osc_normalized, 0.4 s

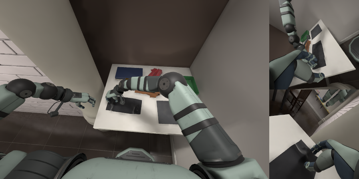R 468 189 36, -1 0 -100, 5 100 0, 36, tips 12 15 105, 20 63 105, 5 63 105, -9 34 56. L 362 287 153, 1 0 -100, -41 91 -1, 40, tips 13 -13 105, 20 -65 106, 5 -65 105, -8 -34 56. Base. Head 5 54. Camera 127 9 670, 58 5 -81, 8 -100 0

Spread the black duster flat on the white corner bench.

[0.000, 0.006, -0.011, 0.000, 0.000, 0.000, 0.13, 0.000, 0.000, 0.000, 0.000, 0.000, 0.000, 0.000, 0.000, 0.000, 0.000, 0.000, 0.000, 0.000, 0.000, 0.000, 0.000, 0.000, 0.000, 0.02, 0.000, 0.000, 0.000, 0.000, 0.000, 0.000, 0.000, 0.000, 0.000, 0.000, 0.000, 0.000, 0.000, 0.000, 0.000, 0.000, 0.000]
